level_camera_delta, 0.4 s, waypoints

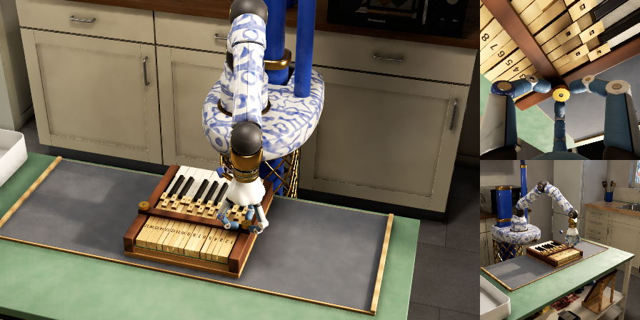R 20 1112 1393, 0 100 0, 98 0 21, 32, tips 0 -24 133, 21 12 132, -21 12 132. Base. Camera 1197, 0 55 83, 100 -1 0

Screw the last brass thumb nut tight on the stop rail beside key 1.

R501501500500452500494t500504499i496498499m504497500 B500500500
